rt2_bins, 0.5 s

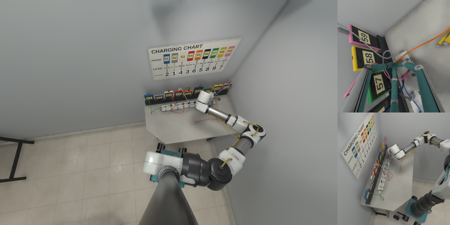R 630 -266 84, 49 -39 -78, -62 48 -62, 0, tips 0 -3 200, 5 5 201, -2 5 200. Base. Camera 38 3 1078, 35 8 -93, 20 -98 0

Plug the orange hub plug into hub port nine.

0 129 131 128 132 125 107 221 128 128 128 128 128 128 128 128 128 128 128 128
